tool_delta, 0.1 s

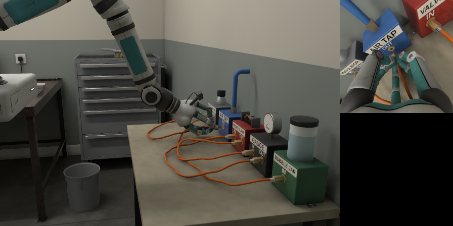R 147 339 1082, 84 52 15, -51 85 -10, 5, tips 0 -10 140, 10 -5 143, 8 7 142, -8 7 143, -10 -4 143. Base. Camera 384, 0 26 97, 100 0 0

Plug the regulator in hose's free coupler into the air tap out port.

R499497505503499500518t500518486i465513465m477472466r523473466l535513464 B500500500
